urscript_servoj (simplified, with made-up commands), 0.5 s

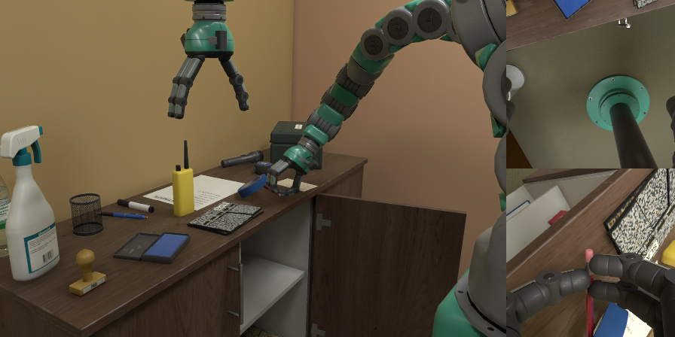R joints 33 20 -16 19 -106 -19 53, 737 -200 738, 25 59 -77, 25 72 64, 0, tips 0 -9 131, 12 7 133, -12 6 133. L joints -6 9 0 19 0 26 86, 609 161 1026, 0 0 -100, -17 -99 0, 126, tips 0 75 145, 12 -74 147, -12 -74 147. Camera 26 721 1128, 63 -73 -26, -76 -65 0
right: servoj([0.5737, 0.3475, -0.2729, 0.3293, -1.8571, -0.3242, 0.9335])
right: rq_move(255)
right: set_thumb([0.000, -0.009, 0.131])
right: set_index([0.012, 0.007, 0.133])
right: set_middle([-0.012, 0.006, 0.133])
left: servoj([-0.0961, 0.1504, 0.0022, 0.3264, -0.0041, 0.4615, 1.4926])
left: rq_move(0)
left: set_thumb([0.000, 0.075, 0.145])
left: set_index([0.012, -0.074, 0.147])
left: set_middle([-0.012, -0.074, 0.147])

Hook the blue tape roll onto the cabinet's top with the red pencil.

right: servoj([0.6174, 0.3773, -0.2723, 0.2822, -2.0428, -0.3901, 1.2489])
right: set_thumb([0.000, 0.010, 0.112])
right: set_index([0.012, -0.002, 0.130])
right: set_middle([-0.012, -0.005, 0.127])
